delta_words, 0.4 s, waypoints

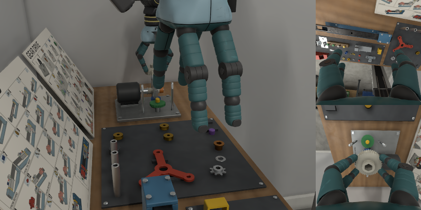R -16 277 983, -1 100 -1, -98 -1 -19, 46, tips 19 -31 131, 19 31 131, -19 31 131, -19 -30 131. L 37 130 338, 0 100 0, -31 0 95, 112, tips 19 66 131, 19 -66 131, -19 -66 131, -19 66 131. Base. Camera 1286, -1 39 92, 100 2 0

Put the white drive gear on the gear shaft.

R right 2 down 33 away 6 ccw 4 close 15t499512498i500479495m500481495r500519496 L right 0 tipaway 0 B500500500
